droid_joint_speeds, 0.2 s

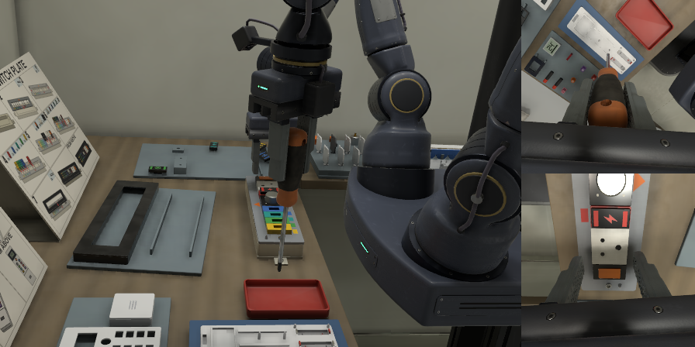R joints 5 17 7 133 -38 38 118, 318 -214 88, 0 0 -100, 99 10 0, 54. L joints -41 1 -35 106 -19 77 -41, 363 252 281, 0 -1 -100, -79 -61 1, 33. Torso joints 508. Base. Camera 481 869 529, -12 -91 -38, -99 10 7

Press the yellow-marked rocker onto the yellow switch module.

[0.72, -0.25, -0.10, -0.09, 0.14, -0.01, -1.64, 0.51, 0.00, 0.01, 0.00, 0.00, 0.00, 0.00, -0.01, 1.00, 0.000, 0.000, 0.000, 0.00]
